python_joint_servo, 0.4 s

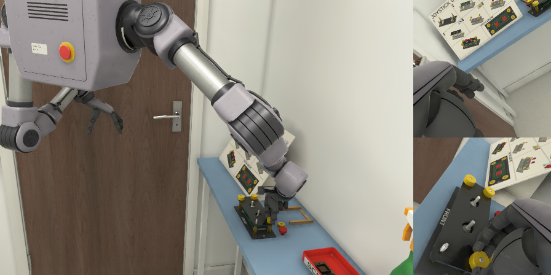R joints -36 56 96 81 -26 -42, 281 -505 863, -1 0 -100, 90 43 -1, 16, tips 10 32 124, 22 62 125, 5 64 125, -11 40 61, -27 38 55. L joints -17 -2 139 25 -94 -39, 320 190 1019, 0 0 -100, -70 72 0, 96, tips 15 12 123, 26 -105 124, 5 -106 125, -16 -106 122, -40 -102 103. Torso joints 615. Base. Camera -721 -684 1484, 87 37 -34, 41 -91 6
right.servo_j([-0.622, 0.984, 1.672, 1.422, -0.451, -0.727])
right.gripper.move(0.016)
right.move_thumb(0.010, 0.032, 0.124)
right.move_index(0.022, 0.062, 0.125)
right.move_middle(0.005, 0.064, 0.125)
right.move_ring(-0.011, 0.040, 0.061)
right.move_little(-0.027, 0.038, 0.055)
left.servo_j([-0.303, -0.026, 2.430, 0.433, -1.644, -0.672])
left.gripper.move(0.096)
left.move_thumb(0.015, 0.012, 0.123)
left.move_index(0.026, -0.105, 0.124)
left.move_middle(0.005, -0.106, 0.125)
left.move_ring(-0.016, -0.106, 0.122)
left.move_little(-0.040, -0.102, 0.103)
torso.move(0.615)
base.move(0.000, 0.000, 0.000)

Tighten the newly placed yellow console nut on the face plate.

right.servo_j([-0.591, 0.997, 1.639, 1.555, -0.517, -0.915])
right.gripper.move(0.002)
right.move_thumb(0.019, 0.055, 0.116)
right.move_index(0.021, 0.052, 0.121)
right.move_middle(0.005, 0.051, 0.120)
right.move_ring(-0.011, 0.041, 0.057)
right.move_little(-0.027, 0.039, 0.052)
left.servo_j([-0.304, -0.024, 2.431, 0.433, -1.644, -0.671])
